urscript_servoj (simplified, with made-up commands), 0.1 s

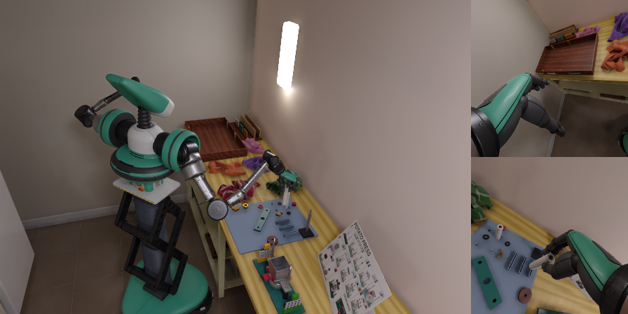R joints -19 41 57 115 35 -92 20, 289 -624 1100, 1 0 -100, 67 -74 1, 13, tips 15 33 124, 24 61 126, 6 61 125, -10 42 56, -22 42 51. L joints 31 80 -1 129 78 -90 38, 394 314 1250, 0 0 -100, -100 0 0, 96, tips 15 12 123, 21 -106 124, 4 -106 125, -13 -107 122, -28 -104 102. Torso joints 388. Base. Camera -960 -1010 2044, 75 41 -52, 50 -86 4
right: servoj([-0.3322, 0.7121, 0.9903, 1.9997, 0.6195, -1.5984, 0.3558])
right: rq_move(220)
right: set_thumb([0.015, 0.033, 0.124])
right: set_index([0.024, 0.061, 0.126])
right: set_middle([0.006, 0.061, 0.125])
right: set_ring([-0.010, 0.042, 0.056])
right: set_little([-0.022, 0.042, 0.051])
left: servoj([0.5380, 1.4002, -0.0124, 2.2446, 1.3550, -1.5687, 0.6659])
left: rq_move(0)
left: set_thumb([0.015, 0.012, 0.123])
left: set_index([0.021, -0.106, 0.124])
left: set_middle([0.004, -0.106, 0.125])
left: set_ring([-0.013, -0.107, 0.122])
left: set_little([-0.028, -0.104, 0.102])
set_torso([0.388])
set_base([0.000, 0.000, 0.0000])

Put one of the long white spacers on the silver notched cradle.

right: servoj([-0.4054, 0.6437, 1.1609, 2.0478, 0.6663, -1.6456, 0.2639])
right: rq_move(255)
right: set_thumb([0.015, 0.045, 0.121])
right: set_index([0.023, 0.055, 0.124])
right: set_middle([0.006, 0.057, 0.123])
right: set_ring([-0.010, 0.043, 0.056])
left: servoj([0.5279, 1.4016, -0.0058, 2.2463, 1.3534, -1.5654, 0.6663])
set_torso([0.389])
set_base([0.000, 0.000, 0.0002])
